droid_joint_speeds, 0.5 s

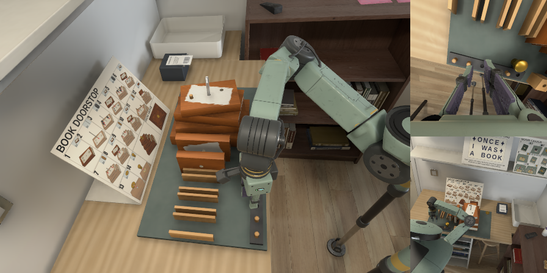R joints 27 109 -69 122 -63 97 64, 512 230 968, 1 0 -100, 58 -81 1, 23. Torso joints 607. Base. Camera 424 522 1570, 37 -53 -76, -88 -47 -10

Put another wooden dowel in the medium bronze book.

[-0.11, -0.06, -0.12, 0.11, -0.09, -0.10, -0.06, 0.81, 0.000, 0.000, 0.000, 0.000]
